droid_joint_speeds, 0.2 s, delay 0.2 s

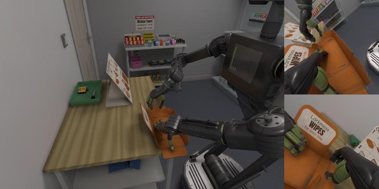R joints 49 41 -70 117 22 -81 71, 471 -134 874, 5 0 -100, 100 -1 5, 40, tips 16 19 124, 21 75 126, 4 74 126, -12 75 122, -27 77 109. L joints 76 35 -106 85 113 -38 -55, 462 70 817, 1 -1 -100, -3 100 -1, 96, tips 15 35 107, 21 -127 109, 5 -130 107, -13 -129 106, -30 -124 85. Torso joints 446. Base. Camera 665 614 1433, -12 -84 -52, -99 16 -2

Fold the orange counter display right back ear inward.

[0.00, -0.20, -0.01, -0.58, 0.12, 0.23, -0.28, 0.58, 0.000, 0.000, 0.000, 0.000, 0.000, 0.000, 0.000, 0.000, 0.000, 0.000, 0.000, 0.000, 0.000, 0.000, 0.000, 0.00, 0.00, 0.00, 0.01, -0.01, 0.00, 0.01, 0.00, 0.000, 0.000, 0.000, 0.000, 0.000, 0.000, 0.000, 0.000, 0.000, 0.000, 0.000, 0.000, 0.000, 0.000, 0.000, 0.000, 0.000, 0.000, 0.00]
